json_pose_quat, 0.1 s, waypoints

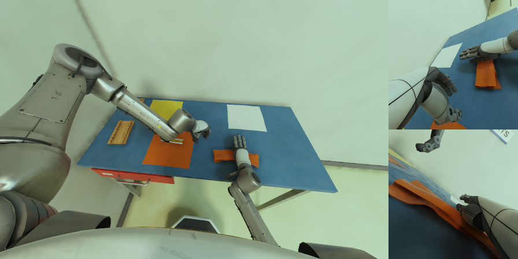R 539 -194 102, 52 -1 -86, 86 0 52, 40, tips 30 104 101, 29 155 104, 5 165 110, -19 157 105. L 542 12 221, -1 1 -100, -72 70 2, 40, tips 14 -23 134, 25 -79 135, 6 -79 135, -11 -79 132. Base. Head 6 50. Camera 131 8 796, 64 7 -77, 11 -99 0
{"right": {"position": [0.539, -0.194, 0.102], "rotation": [0.193, 0.680, 0.682, 0.187], "gripper": 0.040, "thumb": [0.030, 0.104, 0.101], "index": [0.029, 0.155, 0.104], "middle": [0.005, 0.165, 0.110], "ring": [-0.019, 0.157, 0.105]}, "left": {"position": [0.542, 0.012, 0.221], "rotation": [0.003, 0.389, -0.921, -0.008], "gripper": 0.040, "thumb": [0.014, -0.023, 0.134], "index": [0.025, -0.079, 0.135], "middle": [0.006, -0.079, 0.135], "ring": [-0.011, -0.079, 0.132]}, "base": [0.000, 0.000, 0.000], "head": [0.106, 0.874]}

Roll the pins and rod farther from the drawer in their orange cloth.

{"right": {"position": [0.538, -0.193, 0.102], "gripper": 0.039, "thumb": [0.030, 0.105, 0.101], "middle": [0.005, 0.166, 0.110], "ring": [-0.019, 0.156, 0.106]}, "left": {"rotation": [0.003, 0.391, -0.920, -0.008], "thumb": [0.014, -0.022, 0.134]}, "base": [0.000, 0.000, 0.001], "head": [0.107, 0.874]}
